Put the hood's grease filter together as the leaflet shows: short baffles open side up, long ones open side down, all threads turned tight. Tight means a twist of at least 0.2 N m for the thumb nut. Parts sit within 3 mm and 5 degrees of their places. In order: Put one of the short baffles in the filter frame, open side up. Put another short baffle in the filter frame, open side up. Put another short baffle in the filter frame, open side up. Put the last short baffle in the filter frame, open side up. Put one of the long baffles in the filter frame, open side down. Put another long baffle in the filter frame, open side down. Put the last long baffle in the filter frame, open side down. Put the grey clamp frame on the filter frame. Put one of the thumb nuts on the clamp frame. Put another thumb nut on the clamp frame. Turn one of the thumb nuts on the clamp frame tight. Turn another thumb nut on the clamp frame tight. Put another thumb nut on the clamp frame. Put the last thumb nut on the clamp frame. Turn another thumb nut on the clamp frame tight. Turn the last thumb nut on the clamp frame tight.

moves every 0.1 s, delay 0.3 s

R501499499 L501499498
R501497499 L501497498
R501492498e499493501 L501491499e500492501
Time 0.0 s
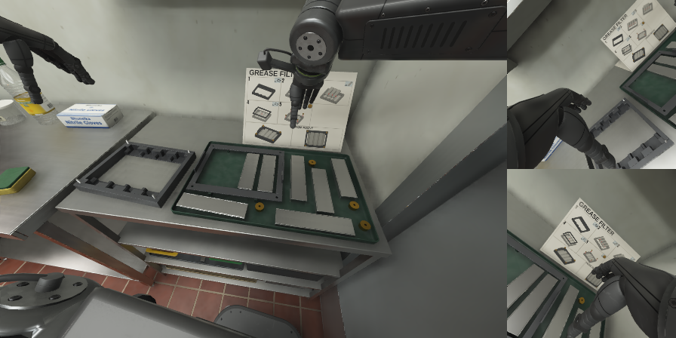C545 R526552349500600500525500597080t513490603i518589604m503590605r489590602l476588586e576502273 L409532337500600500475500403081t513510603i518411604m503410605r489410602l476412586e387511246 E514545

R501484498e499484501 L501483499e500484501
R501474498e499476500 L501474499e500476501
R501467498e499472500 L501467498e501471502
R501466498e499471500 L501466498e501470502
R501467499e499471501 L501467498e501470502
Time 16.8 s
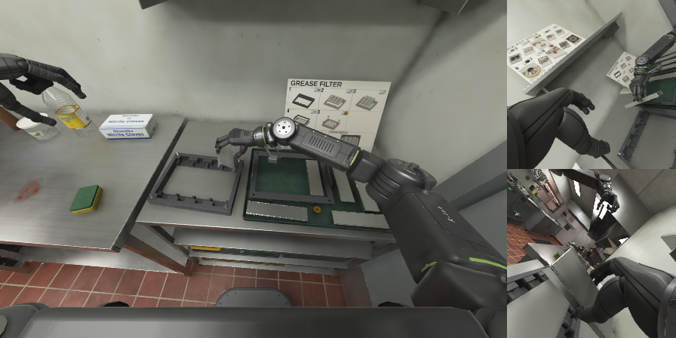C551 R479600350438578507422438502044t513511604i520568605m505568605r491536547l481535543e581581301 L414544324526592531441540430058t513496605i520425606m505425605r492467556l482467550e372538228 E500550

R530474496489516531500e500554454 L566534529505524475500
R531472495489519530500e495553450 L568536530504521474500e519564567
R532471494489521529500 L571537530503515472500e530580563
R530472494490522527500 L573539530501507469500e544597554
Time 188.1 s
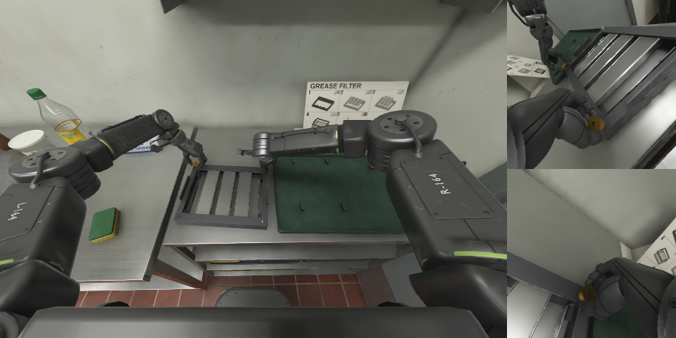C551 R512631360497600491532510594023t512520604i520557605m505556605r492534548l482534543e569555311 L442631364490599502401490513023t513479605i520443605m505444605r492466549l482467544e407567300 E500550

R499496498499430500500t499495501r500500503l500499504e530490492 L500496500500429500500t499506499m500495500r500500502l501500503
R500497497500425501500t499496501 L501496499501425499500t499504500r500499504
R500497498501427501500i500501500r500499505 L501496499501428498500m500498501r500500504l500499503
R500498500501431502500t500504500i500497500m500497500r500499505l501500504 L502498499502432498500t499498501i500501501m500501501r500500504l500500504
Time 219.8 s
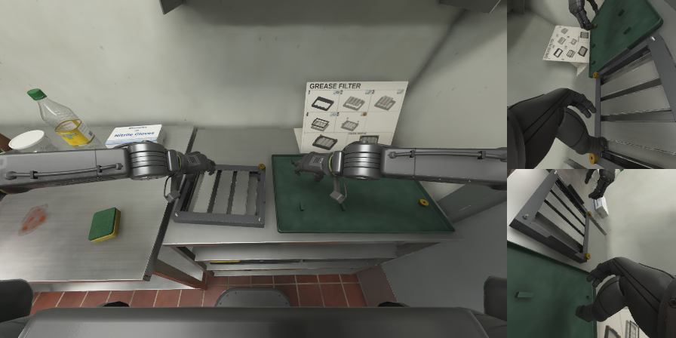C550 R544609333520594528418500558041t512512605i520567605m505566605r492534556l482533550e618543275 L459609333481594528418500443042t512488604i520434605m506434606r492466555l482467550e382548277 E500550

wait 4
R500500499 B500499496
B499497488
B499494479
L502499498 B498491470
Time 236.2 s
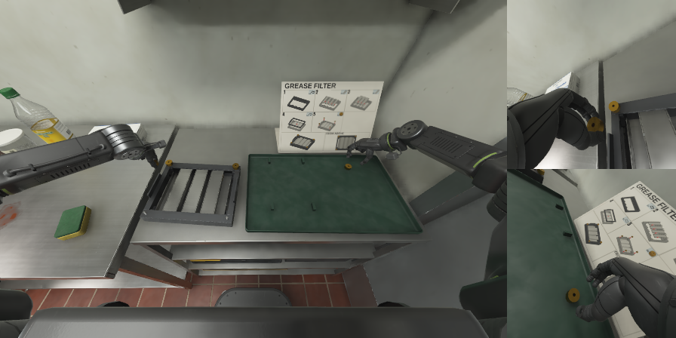C551 R604627367500600500436500577041t512512605i520567605m505566605r492534556l482533550e613560281 L411615353500600500548500412019t512479604i520448605m506446605r491464547l482465543e378554271 E500550

hold
R499500499
hold
hold
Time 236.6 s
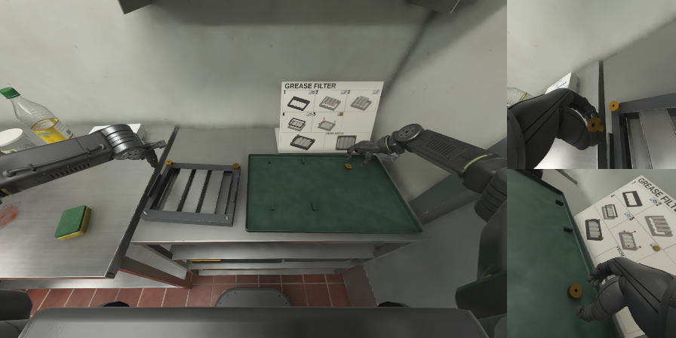C551 R606631368500600500437500578041t512512605i520567605m505566605r492534556l482533550e612562283 L411615353500600500548500412019t512479604i520448605m506446605r491464547l482465543e379554271 E500550

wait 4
R494502498
R490507498
R489513498e496504504
R490517499e493505506
R494519499
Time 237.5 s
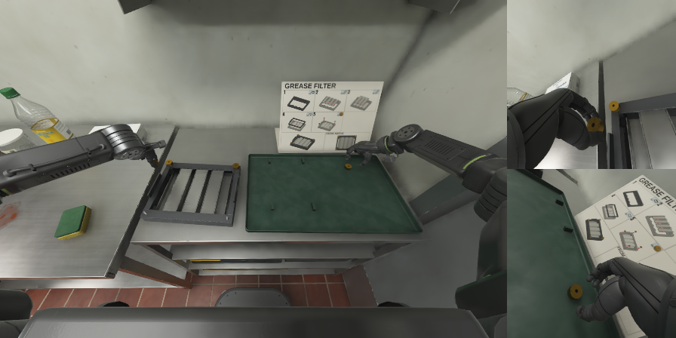C551 R605632368500600500437500577041t512512605i520567605m505566605r492534556l482533550e612562283 L411615353500600500548500412019t512479604i520448605m506446605r491464547l482465543e379554271 E500550

R497518499
R499513498
hold
hold
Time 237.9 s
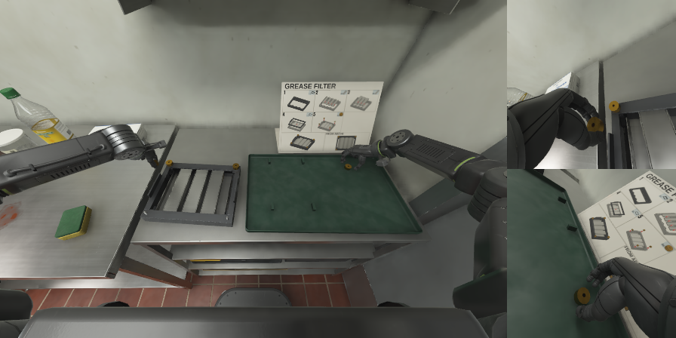C551 R602637368500600500437500578041t512512605i520567605m505566605r492534556l482533550e611564284 L411616353500600500548500412019t512479604i520448605m506446605r491464547l482465543e379554271 E500550

Rt500503500i500497500m501497500
Rt500505500i500495500m501495500
Ri500495500
Rt500505500i500494500m500495500
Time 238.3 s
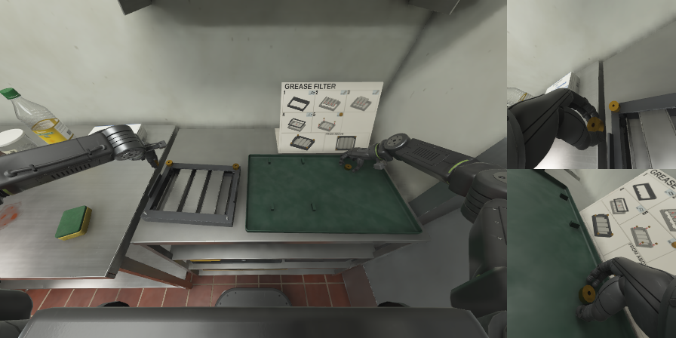C551 R602640368500600500437500577041t512512605i520567605m505566605r492534556l482533550e610566285 L411616353500600500548500412019t512479604i520448605m506446605r491464547l482465543e379554271 E500550

Rt500505500i500494500m500495500
Rt500506500i500494500m500495500
Rt500506500i500494500m500495500
Rt500506500i500494500m500495500
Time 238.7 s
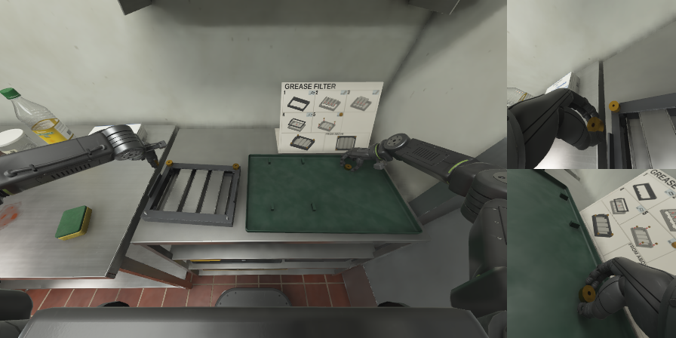C551 R602640368500600500437500577030t512518605i520560606m506560605r492534556l482533550e610566285 L411616353500600500548500412019t512479604i520448605m506446605r491464547l482465543e379554271 E500550

Rt500502499i499498500m500499500
Rt501509497i499496498m499497498r500500499
Rt502516495i498494497m499495497r500500497l501500498
Rt502520494i499491497m499492497
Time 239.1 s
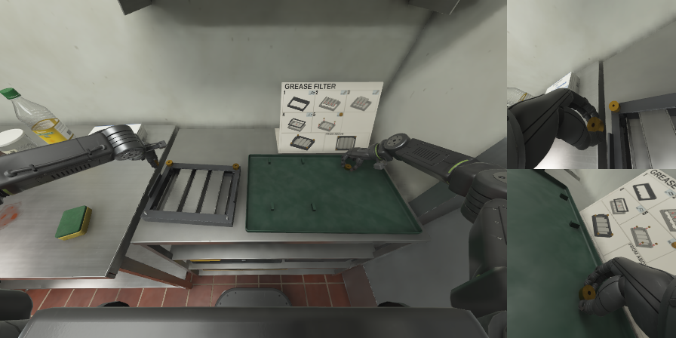C551 R602640368500600500437500577021t512521605i521555606m506556606r492534556l482533550e610566285 L411616353500600500548500412019t512479604i520448605m506446605r491464547l482465543e379554271 E500550

hold
Rr500500498l500500498
R499498499t501517495i498490497r500500498
R499493499r500500498l500500498
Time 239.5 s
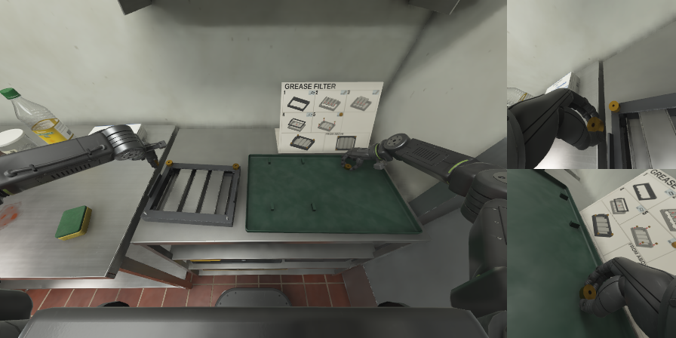C551 R602640368500600500437500577019t513523604i520555605m505555605r492534553l482533548e610566284 L411616353500600500548500412019t512479604i520448605m506446605r491464547l482465543e379554271 E500550

R499486499
R500475498r500500498l500501498
R500466497
R500459493
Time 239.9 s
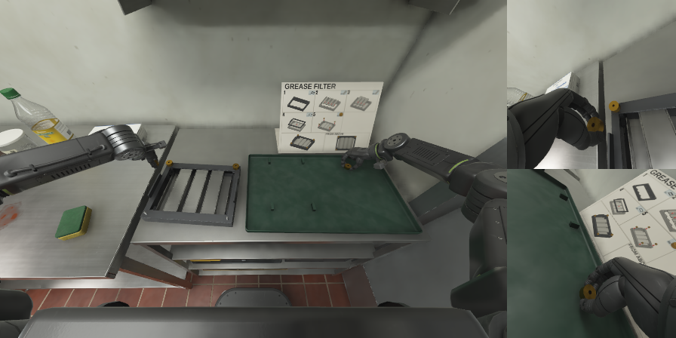C551 R602639368500600500437500577019t512523604i520555605m505555605r492534551l482533546e610566284 L411616353500600500548500412019t512479604i520448605m506446605r491464547l482465543e379554271 E500550

R500458485r500501498l500501498
R500459471
R500461460e527476459 Le500500502
R499468458e524481458 Li499509497m499508497
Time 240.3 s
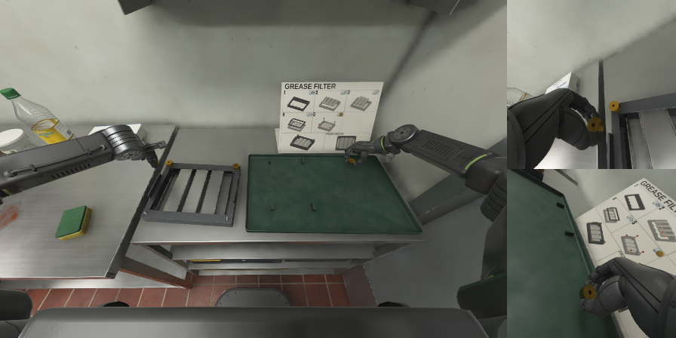C551 R602629367500600500437500578019t512523604i520555605m505555605r492534549l482534544e613561282 L411616353500600500548500412019t512479604i520448605m506446605r491464547l482465543e379554271 E500550

R499476464r500501499e517488466
R499486476e510495479
Re504498490
hold
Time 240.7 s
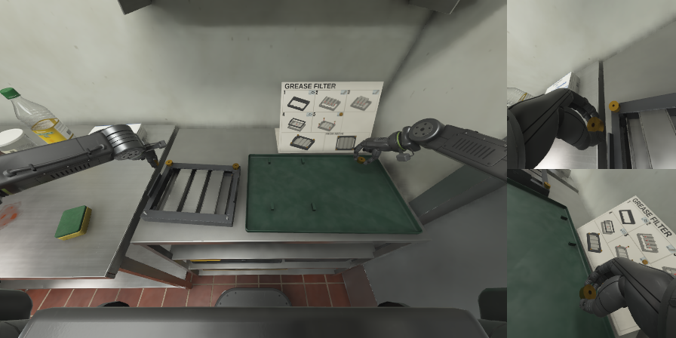C551 R602618357500600501437500578019t512523604i520555605m505555605r492534548l482535543e621553271 L411615353500600500548500412019t512479604i520448605m505446605r491464547l482465543e379554271 E500550

hold
hold
hold
hold
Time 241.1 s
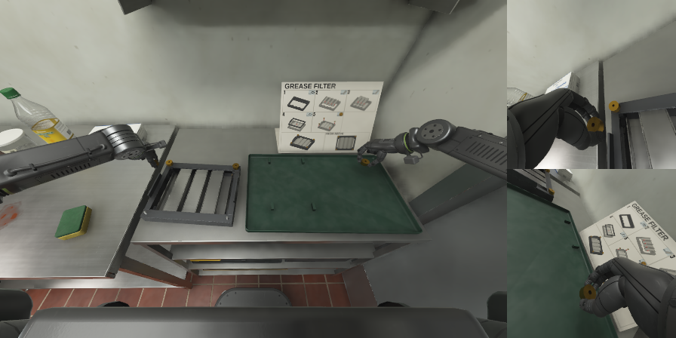C551 R602615353500600500437500578019t512523604i520555605m505555605r492535547l482535543e623552265 L411615353500600500548500412019t512479604i521448605m505446605r491464547l482465543e379554271 E500550

hold
hold
L499500499
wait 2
Rt500517495m501492497r499501500 B498502500
B493509500
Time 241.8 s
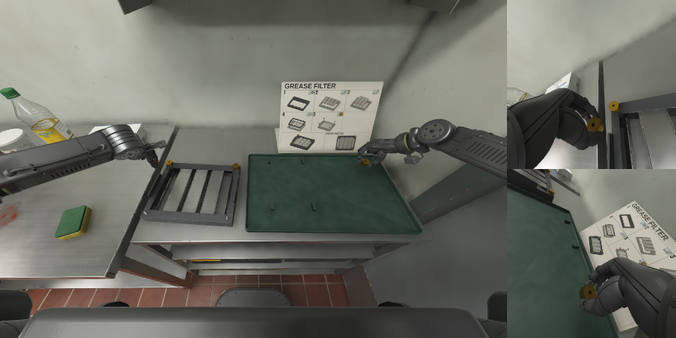C551 R602615353500600500437500577019t512523604i520555605m505555605r492535547l482535543e623552265 L410615353500600500548500412019t512479604i521448605m505446605r491464547l482465543e379554271 E500550

R499498498 B486518500
B478528499
B471537499
B466544500
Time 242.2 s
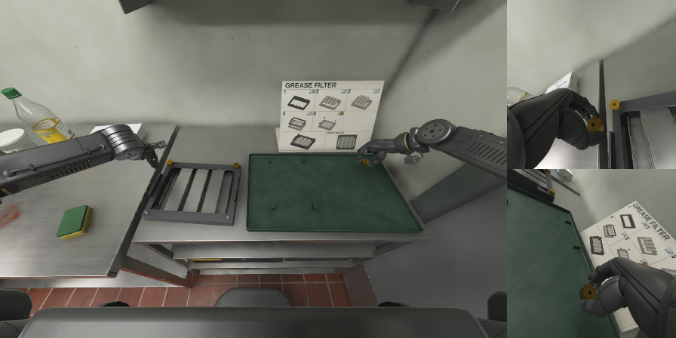C551 R601616352499600500437500577019t511523604i520555605m506556605r491536547l482535543e623552264 L410615353500600500548500412019t512479604i521448605m505446605r491464547l482465543e378554271 E500550

B462549500
Rt503517495 B460552499
B459554499
B460553499
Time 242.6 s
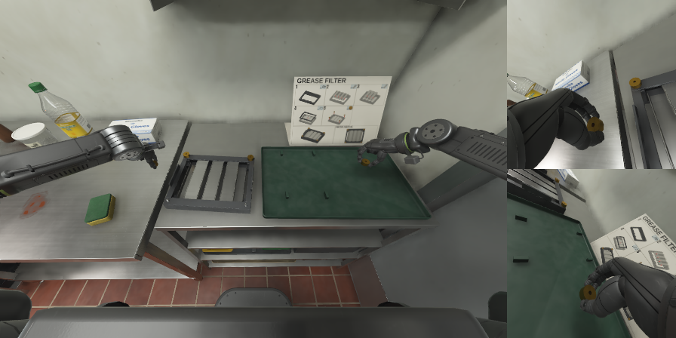C551 R602615352500600500437500577019t511523604i520555605m506556605r491536547l482535543e626552266 L410615353500600500548500412019t512479604i521448605m505446605r491464547l482465543e381554273 E500550

B462550500
B465545500
B470538500
B476531499
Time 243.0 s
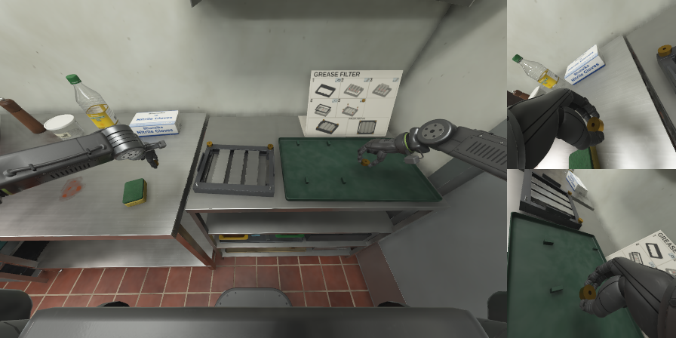C550 R602615353500600500437500577019t511523605i520555605m506555605r491536547l482535543e626552267 L410616353500600500548500412019t512479604i521448605m505446605r491464547l482465543e381554273 E500550

B483522499
B490512500
hold
hold
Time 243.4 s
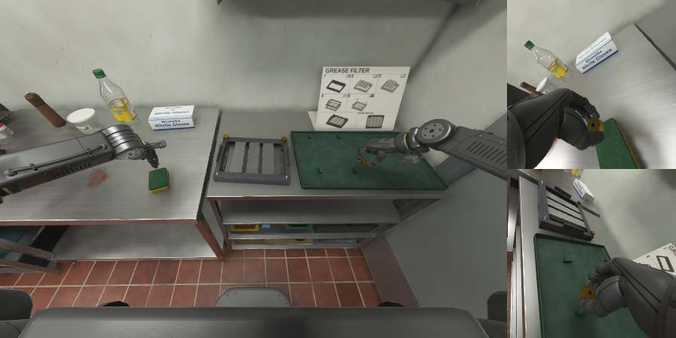C550 R602615353500600500437500578019t511523605i520555605m506555605r491536547l482535543e625552266 L411616354501600500548500412019t512479604i521448605m505446605r491464547l482465543e380554273 E500550

hold
hold
Rt503518494
hold
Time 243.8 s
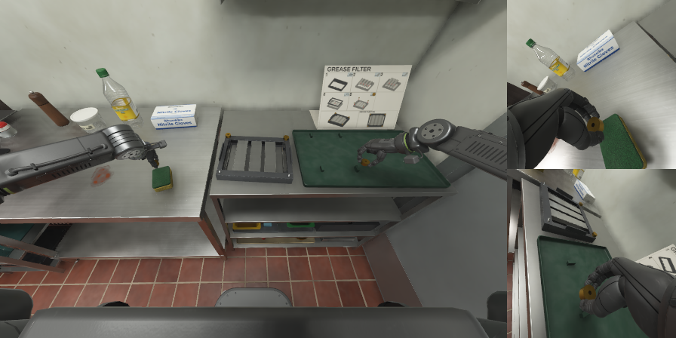C551 R602616353500600500437500578019t511523605i520555605m506555605r491536547l482535543e623552265 L410616353500600500548500412019t512479604i521448605m505446605r491464547l482465543e379554272 E500550

hold
hold
hold
L500499499
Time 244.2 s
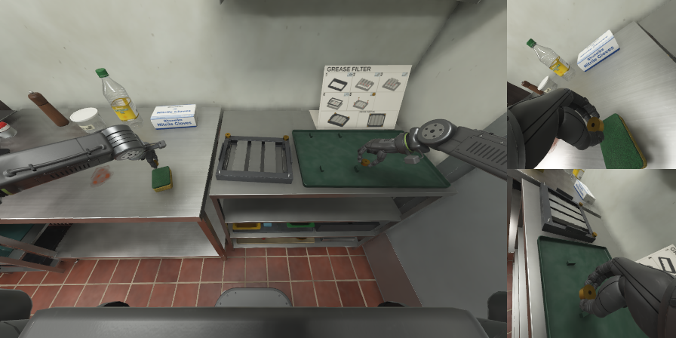C550 R602615353500600500437500577019t512523604i520555605m506555605r491536547l482535543e624552265 L410616353500600500548500412019t512479604i521448605m505446605r491464547l482465543e379554271 E500550

hold
hold
R490499499500496500500 L507500499500501500500
R479500499499491500500 L517501500
R462501499499483500500 L536502502500503500500
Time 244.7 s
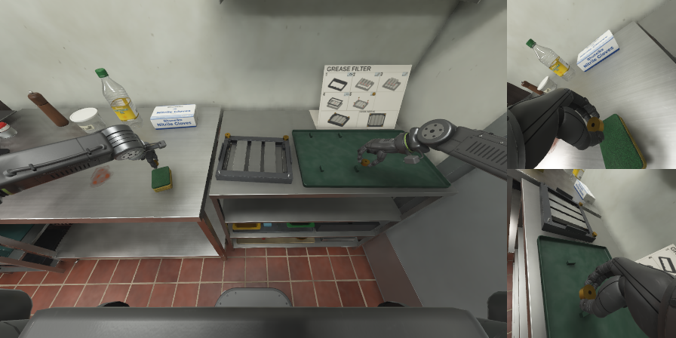C551 R602615353500600500437500577019t512523604i520555605m506555605r491536547l482535543e623552265 L410616353500600500548500412019t512479604i521448605m505446605r491464547l482465543e378554271 E500550

R449502499498476500500 L552503503500505500500
R438503499498471500500 L564503504500506500500
R432503498498467501500e480501536 L569503504500506500500e529502541
R426503498499465501500m499491496e475502540 L574503504500507500500e535498544
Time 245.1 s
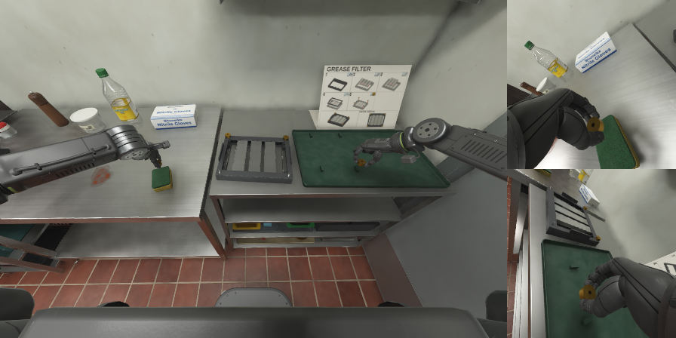C550 R597615353500600499431500572019t512523604i520555605m506555605r491536547l482535543e623552267 L415616354500600500547500412019t512479604i521448605m505446605r491464547l482465543e380554274 E500550

R422503497500463501500e471502543 L577504504500507499500e543489549
R420503497501461501500e465505545 L576504504500507499500e550479548
R421503497501461501500e460507546 L571504504501507500500e552478544
R425504497501463501500e457508544 L560507503501506500500e546487535
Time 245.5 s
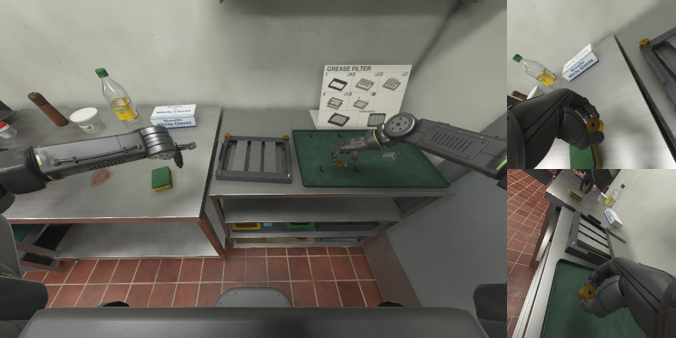C551 R577617353500600497411502546019t512523604i520555605m506555605r491536547l482535543e617552276 L435617355500600500541500409019t512479604i521448605m505446605r491464547l482465543e388555285 E500550

R430504497501466501500e456509540 L547510502e539498527
R442506497502471501500e459509534 L531511500
R454508497501477501500 L516510499
R470510498501485501500 L506506499500501500500i498510496
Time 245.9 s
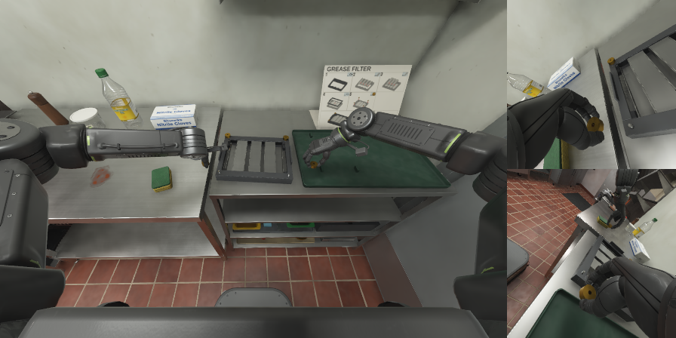C551 R556618352501600498401501511019t512523604i520555605m505555605r491536547l482535543e606554290 L456619356500600500535500406019t512479604i521448605m505446605r491464547l482465543e403549299 E500550

R483510498
R493507498
R498504499501499500500
hold
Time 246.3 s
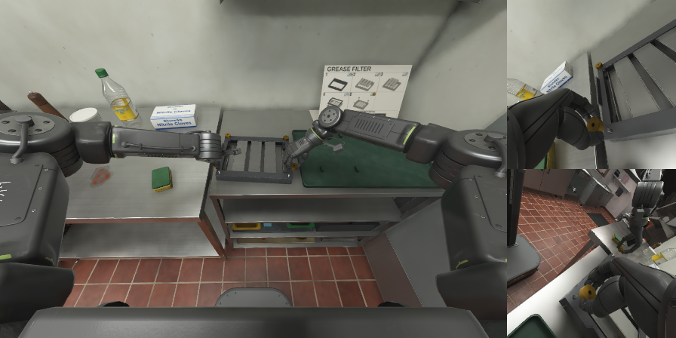C551 R537621352500600499402500478019t512523604i520555605m505555605r491536547l482535543e596557299 L466623357500600500532500405019t512479604i521448605m505446605r491464547l482465543e409551303 E500550

hold
hold
hold
R500503498 L501503499
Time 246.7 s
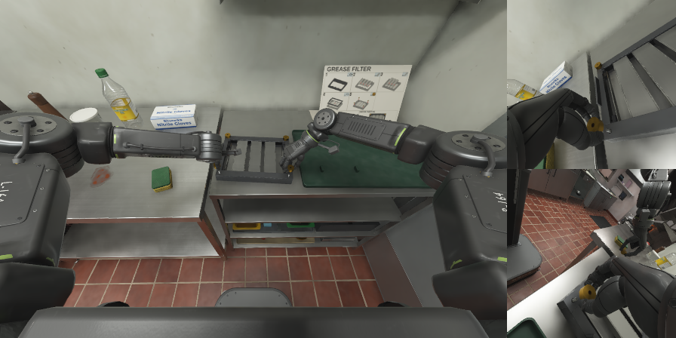C551 R535623352500600500403500476019t512523604i520555605m505555605r491536547l482535543e594558300 L466623357500600500532500405019t512479604i520448605m505446605r491464547l482465543e409551303 E500550

R501507498 L502508499
R502511498 L502512499
R502513498 L502514499
R501512498 L501512499
R500510498 L501510499
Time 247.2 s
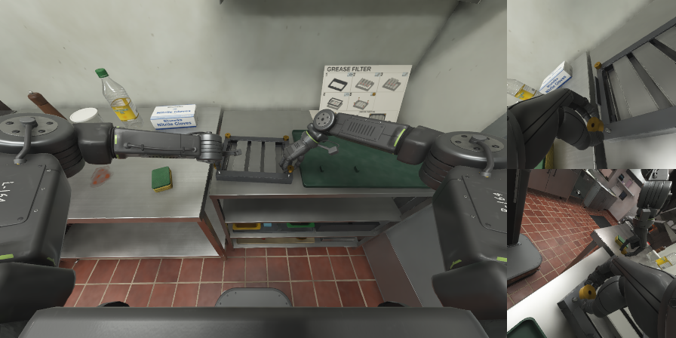C551 R535623352500600500403500476019t512523604i520555605m505555605r491536547l482535543e594559300 L466623357500600500532500405019t512479604i520448605m505446605r491464547l482465543e410551303 E500550

R500508498 L500508499
R500506498 L500506499
hold
hold
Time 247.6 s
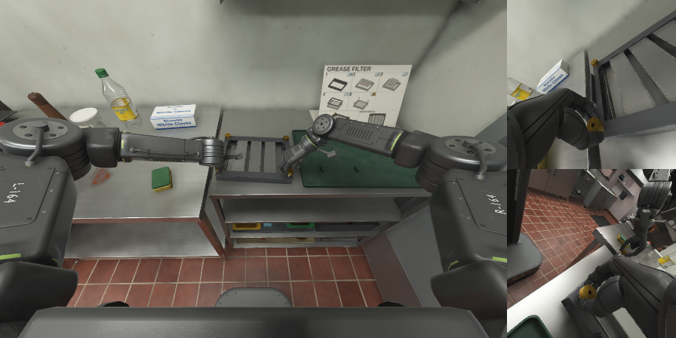C551 R536628352500600500403500476019t512523604i520555605m505555605r491536547l482535543e593561300 L467628357500600500532500405019t512479604i520448605m505446605r491464547l482465543e411554304 E500550

R500500499t501517495m500492497
hold
hold
R500501499 L500501499
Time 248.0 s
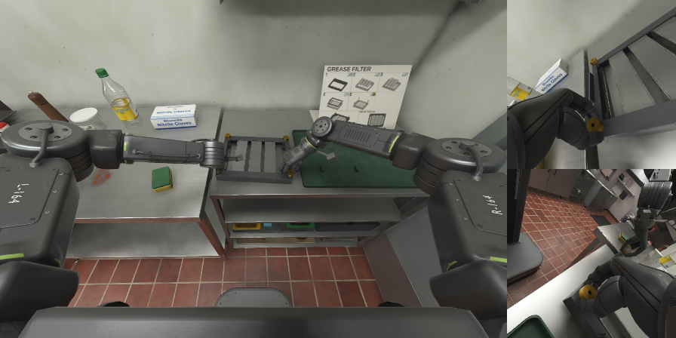C551 R536630352500600500403500476019t512523604i520555605m505555604r491536547l482535543e593562300 L467629357500600500532500405019t512479604i520448605m505446605r491464547l482465543e411555304 E500550

R500502499t501516495i499492497m500493497 L500503499t503483496i498509497m500507498
R500503499i499492498 L500504499
R500503499t501515496 L500504498t503484496
Li498509497
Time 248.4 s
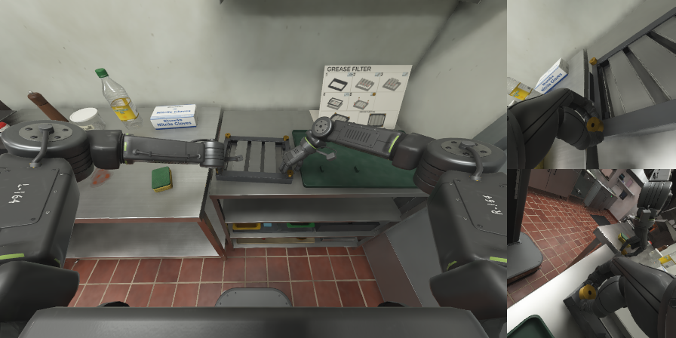C551 R536630352500600500403500476019t512523604i520555605m505555605r491536547l482535543e593562300 L467630357500600500532500405019t512479604i520448605m505446605r491464547l482465543e411555304 E500550

R500501498500504500500 L500500498500504500500
R500500498500522500500e512493494 L501500498500522500500t502485496e489494493
R500500498500543500500 L501500498500543500500
R500500499500557499500 L501500497500557500500
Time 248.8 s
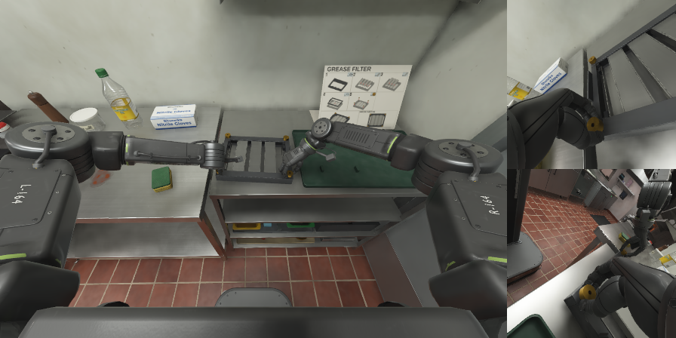C551 R536631352500600500403500476019t512523604i520555605m505555605r491536547l482535543e593563300 L467631357500600500532500405019t512479605i520448605m505446606r491464547l482465543e411556304 E500550

R500500499501562500500 L501500497500562499500
R499499499501557501500e501450499 L500500497500557499500e485484490
R500499498501547502500e489448506 L500500497500547499500
R500499498501537503500e483455509 L500500498500538499500e501484499
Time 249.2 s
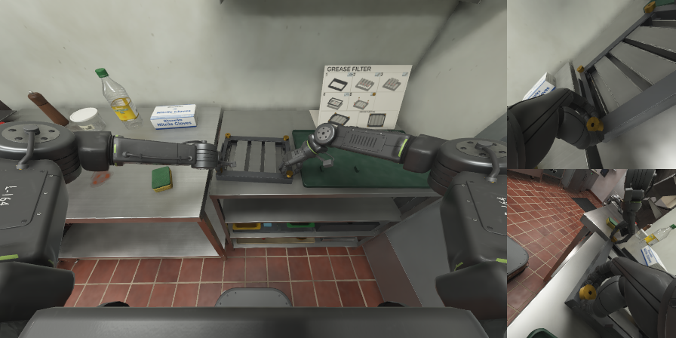C551 R536631352502600500400502509019t511523604i520555605m505555604r491536547l482535543e599559297 L467631357499600500499500400019t512478605i520447605m505446606r491464547l482465543e406554301 E500550

R500499497500531502500t503515496i498493498m500494498 L500500498500532499500
R499499497500529502500 L500500498501530499500e505493503
R499499498500532501500 L500500499501531500500e499509500
R500499498501537500500e510521495 L500500498501535500500e491534494
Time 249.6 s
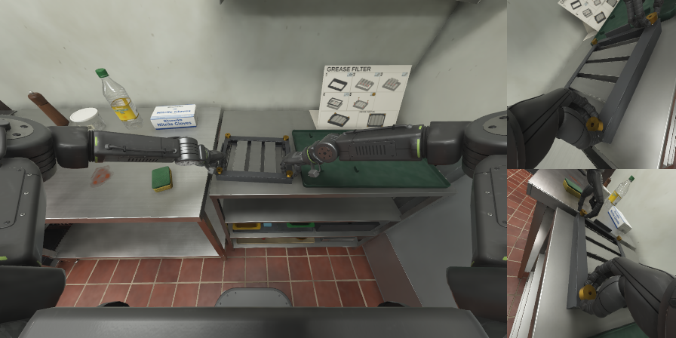C551 R536631352502600500420501560019t511522605i520554605m505555604r491536547l482535543e598544297 L467631357499600499446499416019t512478604i520447605m505445606r491464547l482465543e403548299 E500550

R500499499501542500500e506531498 L500500498500540500500
R499499500501547500500 L499500497500546499500
R499499500501555500500 L498500497499555499500
R500499500501559500500t504509497i499494498m499494498e476517517 L499500497499559498500t499489497i499506498m500504498
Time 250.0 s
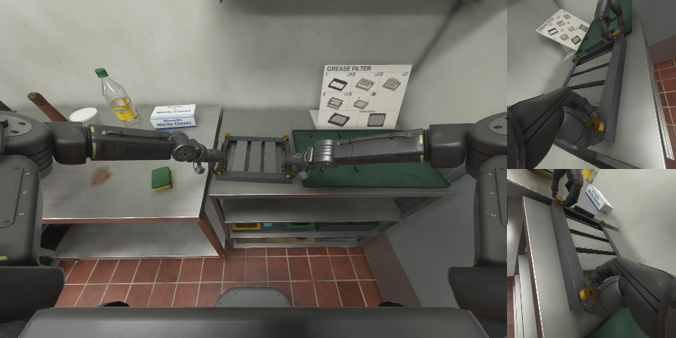C551 R535631351500600499444501583019t510523604i520555605m506556605r491536547l482535543e599546296 L466631357499600500422499438019t513479605i520448605m505447605r491464547l482465543e402549298 E500550

R500499500501546500500t501503500i500498500m500498500 L499499498499547497500t500497499i500502499m500501499
R501498501501528500500t499500500i500501500m500501500 L499498499t500501500i500499500m500499500
Rt499499500i500502500m501502500 Lt500502500m500499500
R501497499500500499500t500499500i500503500m500503500 L500497499500499500500t499502500i500499500m500499500
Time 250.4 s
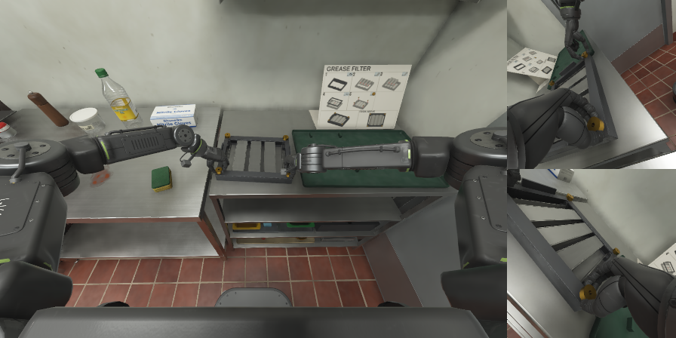C551 R535631352500600499495501600020t511523604i520555605m506556605r491536547l482535543e598554298 L466631357498600500401498486020t514479605i520447605m505446605r491464547l482465543e403562299 E500550

R500498499499477499500t500499499i500503500m500504500 L500498500500477502500t499503500i500499500m500498500
R500498499497456499500t501495499i500506500m500507500r500500501l500500501 L500498500500456503500t499506500i500493500m500492500r500500501l500500501
R500498499497444499500t502494499i500506500m500505500r500498503l500499503 L500497500500444503500t499505500i499490500m500492500r500500503
R500497498497441500500t502495500m500503500r500498505l501497504e509474493 L501497499500441502500t500503500i499491499m501494500r500501503l500502504e487461496
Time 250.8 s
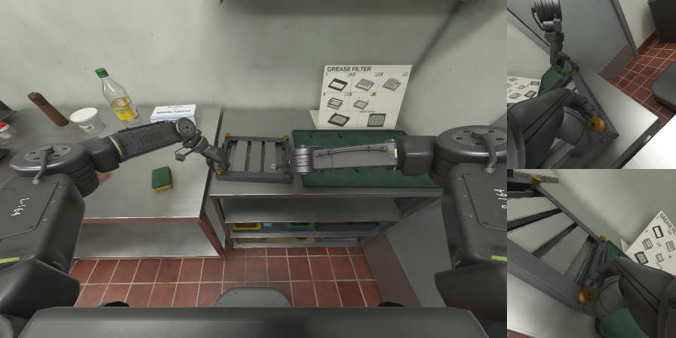C551 R535631352500600500518500598025t510520605i520557605m506558605r491536547l482535543e595555300 L467631356500600500401500510024t514481605i520445605m504444605r491464547l482465543e407565301 E500550

R500497499497443500500t501498501r500499503l500499503e503479497 L502497498499444501500i500496500r500502505l500501503e498461501
R500497500498448500500r500500502e490470505 L502498498499449500500t500499500i501500500r500500503l501502503e501475501
R500497502499452500500t501501500r500500502l500500501e494490504 L501498498498452500500r500500503l501501503e499496501
R499497503500453500500t501505500i500496500m500497501r500500504l501499504e502519500 L501498499499452500500t500495500i500503500m500504500r500500504l501501503
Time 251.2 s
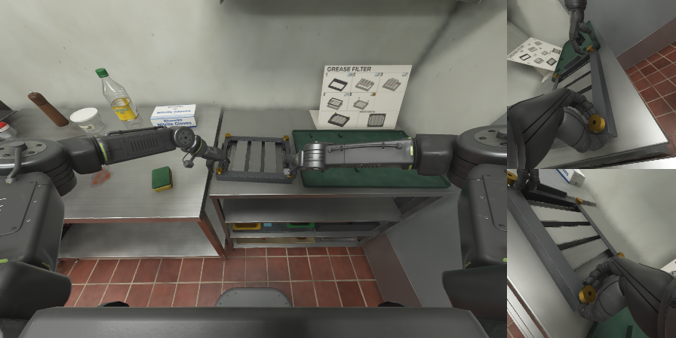C551 R535631352502600496469504595036t512515604i520563605m506564605r491534550l482534545e600551296 L466631357495600499408495461037t513486605i519436605m505437605r492465549l482465545e402558298 E500550

R499498502500447499500t501506500i500495500m500492501 L499498501499445500500t500495500i500508500m500506500r500501503
R499499498499438499500t500505500i500495500m500495500 L500499502499437501500t500495500
R500500496499431499500t500505500i500494500m500494500r500500501 L500500502498431500500t499496500i500505500m500506500
R499501496499430499500t500505500i500495500m500496500 L499501502498431500500t499496500i500505500m500505500e529513518
